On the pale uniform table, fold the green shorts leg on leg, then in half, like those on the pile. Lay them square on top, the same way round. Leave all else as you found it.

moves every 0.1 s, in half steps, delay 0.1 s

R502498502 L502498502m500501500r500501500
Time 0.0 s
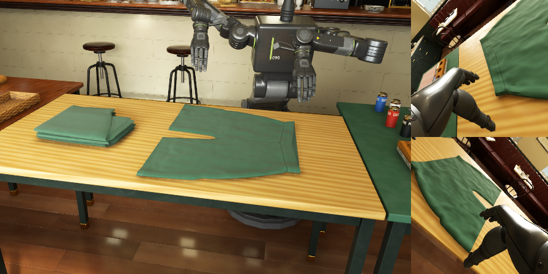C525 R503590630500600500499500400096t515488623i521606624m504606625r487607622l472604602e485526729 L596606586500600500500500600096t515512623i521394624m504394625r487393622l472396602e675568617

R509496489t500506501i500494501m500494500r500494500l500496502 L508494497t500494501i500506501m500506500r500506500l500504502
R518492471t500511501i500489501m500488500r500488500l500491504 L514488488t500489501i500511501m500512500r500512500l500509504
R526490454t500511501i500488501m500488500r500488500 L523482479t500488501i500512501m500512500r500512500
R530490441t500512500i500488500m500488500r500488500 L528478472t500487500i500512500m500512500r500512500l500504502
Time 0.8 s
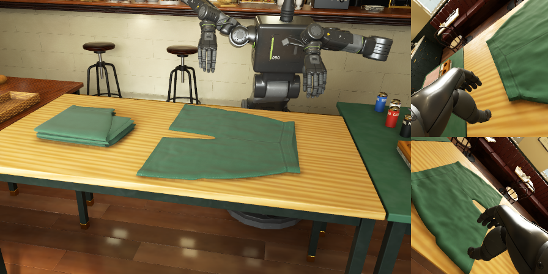C525 R513587609500600501499501400057t515511624i521583626m504583625r488582622l473587609e483519703 L605599577500600500500500600056t515489624i521417626m504417625r488418622l473414609e682565619

R545484415t500503500i500496500m500496500 L539468462t500497500i500504500m500504500l500503500
R546484413t500504500i500497500m500497500r500498500e529480403 L539466462t500493499i500506499m500505499l500503500
R548484411498500500500t500513498i500492499m500494499e518500401 L541466462t501484497i500511498m500508499r500501500l500501500
R546484411t500498500i500499500m500499500e513518401 L541466462t500503500i500499500m500501500
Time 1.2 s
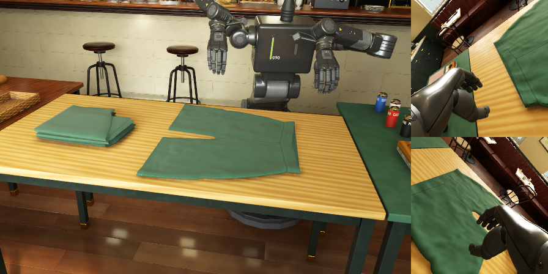C525 R523584590500600501499501400045t515519624i521578625m504580625r488580622l473582609e488515682 L613593568500600500500500600040t515478623i521424625m504422625r488420622l472418609e686563620

R544484411i500501500e519518406 L539466462
R546484411e526522408 L541466462i500494501
R546482413i500502500e526528410 L539466462
R545484417e526536414 L539470462m500499500
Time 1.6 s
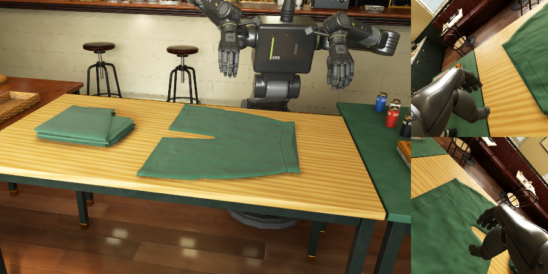C525 R532581571500600501499501400049t515515624i521579625m504579625r488580622l472582609e493520662 L621586559500600500500500600049t515485624i521421625m504421625r488420622l472418609e688560621

R543484419e529538419 L537470465
R540486424e536538422 L536472467500502500500
R537484430e537536432 L532470469
R534486437e542532438 L531474474
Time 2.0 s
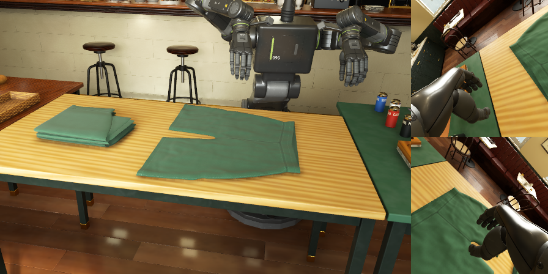C525 R540578554500600501499501400050t515514624i521579625m504579625r488580622l472582609e500527646 L629580552500600500501500600050t515485624i521421625m504421625r488420622l472418609e689557622

R529490448e535534447 L525478478
R527490460e523548450 L520482483
R518492469e511572450 L514486488
R507496481e505560465 L507492493
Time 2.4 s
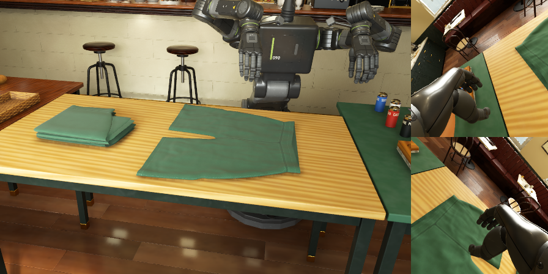C525 R546577544500600500499500400050t515514624i521579625m504580625r488580622l472582609e505537636 L633577547500600500501500600050t515485624i521421625m504421625r488420622l472418609e689556622

Re502532484
R500494502 L500496502
hold
hold
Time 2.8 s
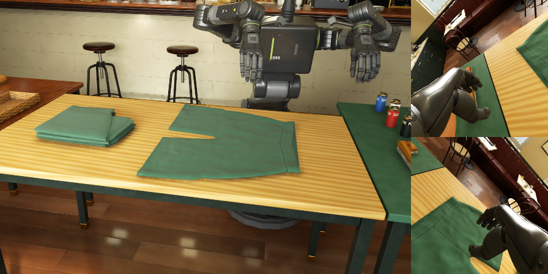C525 R546577543500600500499500400050t515514624i521579625m504580625r488580622l472582609e504541634 L633576547500600500501500600050t515485624i521421625m504421625r488420622l472418609e688555622

hold
R502498502 L502500502
R505496503
hold
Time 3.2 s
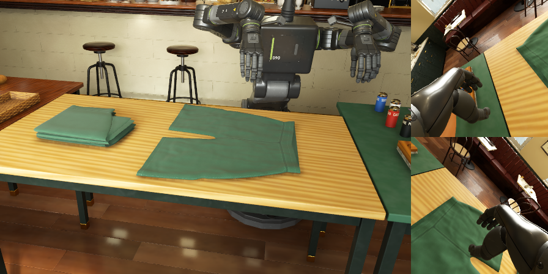C525 R546577543500600500499500400050t515514624i521579625m504580625r488580622l472582609e505541634 L633577547500600500501500600050t515485624i521421625m504421625r488420622l472418609e689556622

hold
hold
hold
R500506500 L500506502e497514494
R502522500e503512494 L500520500e494542487
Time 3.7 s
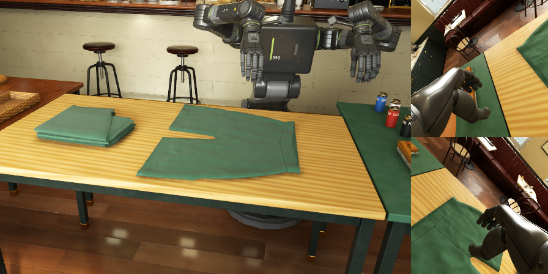C525 R546576543500600500499500400050t515514624i521579625m504580625r488580622l472582609e505542634 L634577547500600500501500600050t515485624i521421625m504421625r488420622l472418609e689556622

R502538498502500500500e501516494 L502538498e493570479
R500546498e499518496 L502548498502500500500e493582477
R500554500e497524494 L500554500e495584477
R500548502e497526494 L500550502e497578476
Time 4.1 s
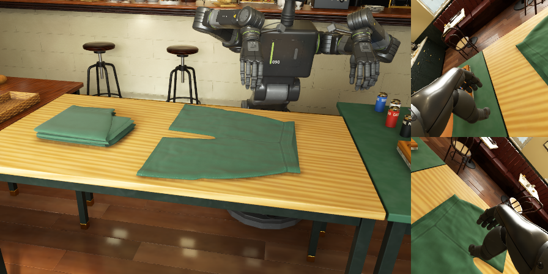C525 R546586542500600501499501400050t515514624i521579625m504580625r488580622l472582609e504546633 L634586546500600501501499600050t515485624i521421625m504421625r488420622l472418609e688573617

R501540504500500500500e497532492 L501542504e497572476
R501542504e497536490 L502544502e497572476
R500542502e497536490 L500542502e495568477
R502538502e497536490 L500538502502500500500e495564477
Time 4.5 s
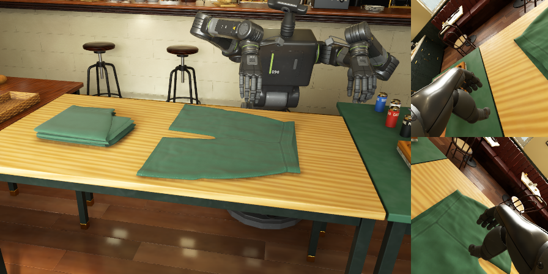C525 R546597542500600501499501400050t515514624i521579625m504580625r488580622l472582609e502552632 L634597546500600501501499600050t515485624i521421625m504421625r488420622l472418609e688588613

R500538502e497538490 L500538502e492566475
R500536502e497538490 L500536502e494568475
R500538502e497538490 L501538504e492570473
R501534504e497536492 L501534504e492570473
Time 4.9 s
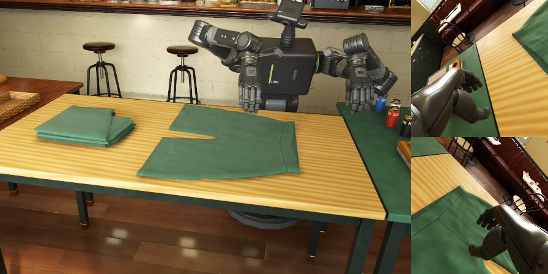C525 R546606542500600501499501400050t515514624i521579625m504580625r488580622l472582609e500560631 L633606546500600502501498600050t515485624i521421625m504421625r488420622l472418609e687603607

R501532506e497536494 L501534506498500500500e490570471
R501522508e497534496 L501524506e486564470
R501508508498500500500e500526500 L501508506498500500500e482550472
R501494508e505506503 L501494508e481526482
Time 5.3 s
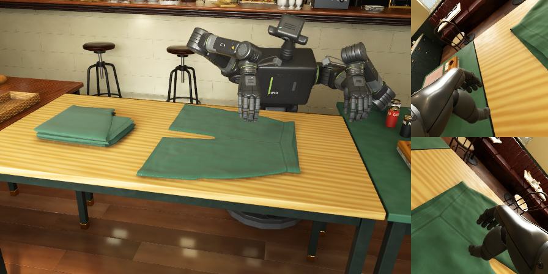C525 R546612542500600501499501400050t515514624i521579625m504580625r488580622l472582609e499567631 L634613546500600501501499600050t515485624i521421625m504421625r488420622l472418609e684616601

R501490506 L501490508e489510493
hold
hold
L500506498500500500500
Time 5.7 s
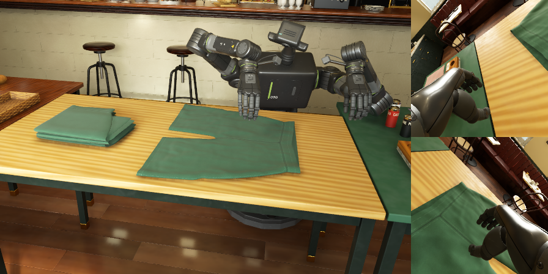C525 R546611543500600500499500400050t515514624i521579625m504580625r488580622l472582609e500566632 L634611547500600500501500600050t515485624i521421625m504421625r488420622l472418609e683617600

hold
Le519482505
Le536460513
Le541450517
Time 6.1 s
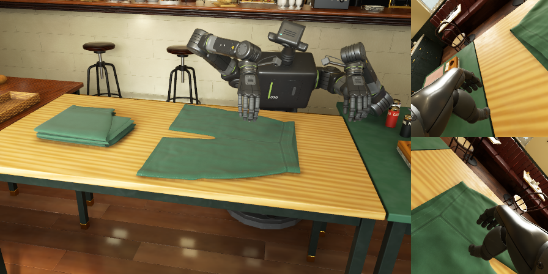C525 R546611543500600500499500400050t515514624i521579625m504580625r488580622l472582609e500566632 L633611547500600500501500600050t515485624i521421625m504421625r488420622l472418609e687613602

L502498502500500500500e535448517
R500500502 Le533450520
Le527446520
L500498502e523446521
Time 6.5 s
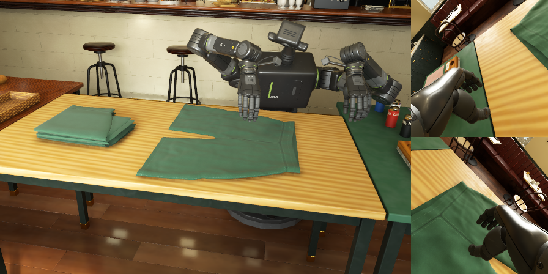C525 R546611543500600500499500400050t515514624i521579625m504580625r488580622l472582609e500566632 L634612547500600500501500600050t515485624i521421625m504421625r488420622l472418609e694601606

Le519448522
Le515444524
Le511444525
Le507446523
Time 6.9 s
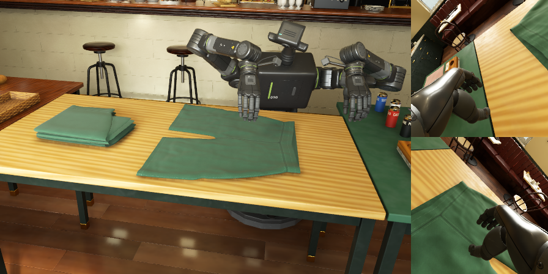C525 R546611543500600500499500400050t515514624i521579625m504580625r488580622l472582609e500566632 L634611547500600500501500600050t515485624i521421625m504421625r488420622l472418609e698589611

Le501448524
Le499452522
hold
hold
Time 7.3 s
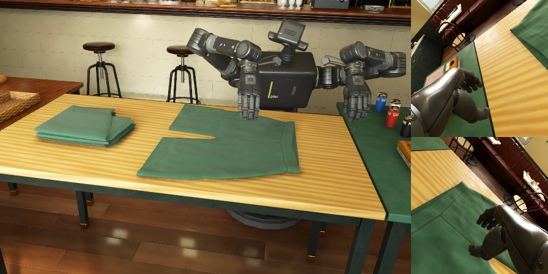C525 R546611543500600500499500400050t515514624i521579625m504580625r488580622l472582609e500566632 L634611547500600500501500600050t515485624i521421625m504421625r488420622l472418609e698580616

hold
hold
hold
B501496500
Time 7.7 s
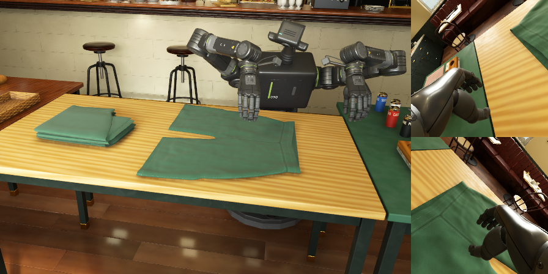C525 R546611543500600500499500400050t515514624i521579625m504580625r488580622l472582609e500566632 L633611547500600500501500600050t515485624i521421625m504421625r488420622l472418609e698580616

B505487502
B510475504
B515463505
B518452506
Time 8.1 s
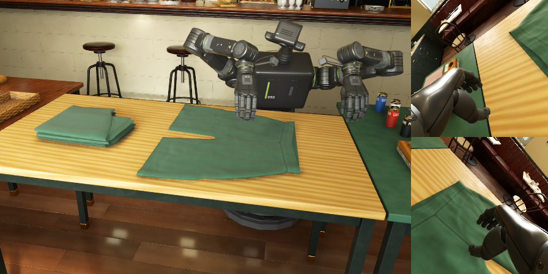C525 R539611539499600500500500400050t515514624i521579625m504580625r488580622l472582609e491566628 L626612544499600500500500600050t515485624i521421625m504421625r488420622l472418609e690580613

B521445507
B523442508
B524440508
B522443508
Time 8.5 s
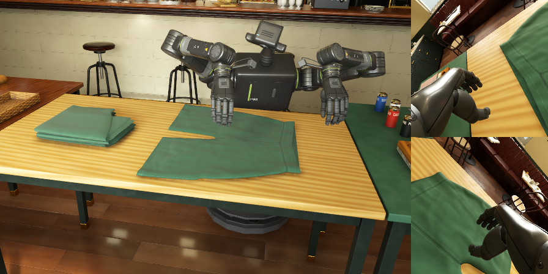C525 R518611528500600500502500400050t515514624i521579625m504580625r488580622l472582609e468566616 L605611535500600500498500600050t515485624i521421625m504421625r488420622l472418609e668580606

B520448508
B518455507
B514465505
R506496503 B509477503
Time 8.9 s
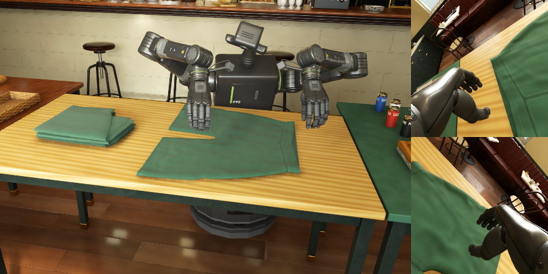C525 R501612518500600500504500400050t515514624i521579625m504580625r488580622l472582609e451566606 L588611527500600500496500600050t515485624i521421625m504421625r488420622l472418609e650580600

B504489501
hold
hold
hold
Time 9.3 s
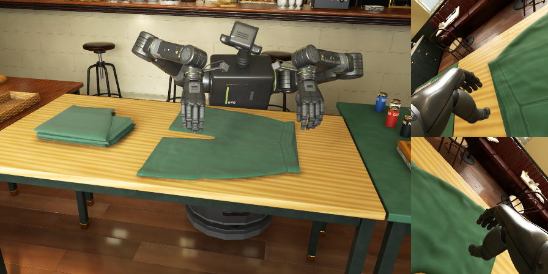C525 R500611518500600500505500400050t515514624i521579625m504580625r488580622l472582609e448566604 L587611527500600500496500600050t515485624i521421625m504421625r488420622l472418609e648580599

hold
L498500500
hold
hold
